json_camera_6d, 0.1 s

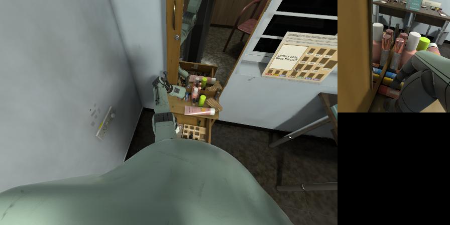R 88 -147 1062, 11 11 99, 97 22 -13, 13, tips 20 33 148, 21 78 150, 7 52 89, -14 48 80. Base. Camera 1005, 0 -51 -86
{"arm": {"position": [0.088, -0.147, 1.062], "rotation": [0.227, -0.970, 0.086, 0.968, 0.215, -0.128], "gripper": 0.013, "thumb": [0.020, 0.033, 0.148], "index": [0.021, 0.078, 0.150], "middle": [0.007, 0.052, 0.089], "ring": [-0.014, 0.048, 0.080]}, "base": [0.000, 0.000, 0.000]}

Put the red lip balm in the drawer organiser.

{"arm": {"position": [0.082, -0.145, 1.067], "rotation": [0.226, -0.970, 0.086, 0.968, 0.215, -0.126], "gripper": 0.013, "thumb": [0.020, 0.033, 0.148], "index": [0.021, 0.079, 0.150], "middle": [0.007, 0.052, 0.089], "ring": [-0.014, 0.048, 0.079]}, "base": [0.000, 0.000, 0.000]}
